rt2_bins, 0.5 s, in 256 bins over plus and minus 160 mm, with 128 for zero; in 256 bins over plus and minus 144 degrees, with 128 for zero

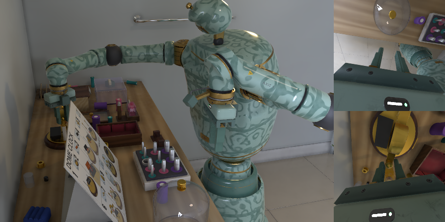R 647 -301 868, 0 0 -100, -97 -24 0, 26. L 428 381 1035, 1 0 -100, -35 -94 0, 34. Base. Camera 961 998 1493, -48 -77 -42, -85 52 1

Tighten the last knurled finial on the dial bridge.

0 128 128 128 128 128 184 195 128 128 128 128 128 128 177 128 128 128
